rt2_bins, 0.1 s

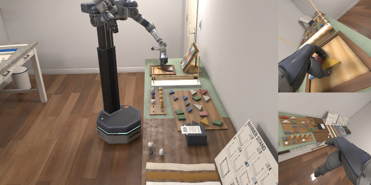R 545 -405 537, 3 0 -100, 100 -9 3, 96, tips 15 -12 123, 21 106 124, 4 106 125, -13 107 122, -28 104 102. L 463 226 38, 15 -14 -98, -70 69 -21, 45, tips 15 -17 125, 24 -76 125, 6 -77 125, -10 -40 62, -22 -40 56. Base. Camera 2091 -1583 1009, -66 60 -46, 69 72 -4

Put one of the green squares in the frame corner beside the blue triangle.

0 128 128 128 128 128 128 0 128 128 128 128 128 128 128 128 128 128 128 128 128 128 128 128 128 128 128 128 128 136 128 128 128 127 129 128 128 128 128 128 128 128 128 128 129 128 128 128
